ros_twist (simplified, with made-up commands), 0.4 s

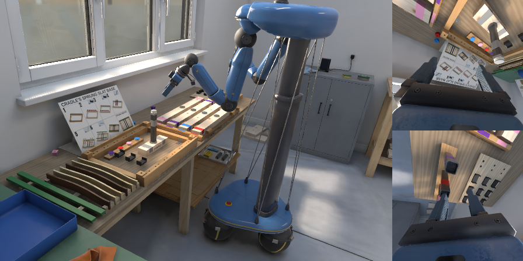R 559 -382 220, 22 -5 -97, 71 69 13, 46. L 386 475 281, 44 37 -82, -65 76 0, 94. Base. Camera -824 1576 790, 60 -68 -41, -73 -68 7

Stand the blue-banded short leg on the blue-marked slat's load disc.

right_twist: {linear: {x: 0.039, y: -0.264, z: 0.010}, angular: {x: 0.19, y: 0.33, z: -0.81}}
right_gripper: {position: 0.046}
left_twist: {linear: {x: 0.000, y: 0.000, z: 0.000}, angular: {x: 0.00, y: 0.00, z: 0.00}}
left_gripper: {position: 0.094}
cmd_vel: {linear: {x: 0.000, y: 0.000}, angular: {z: 0.000}}
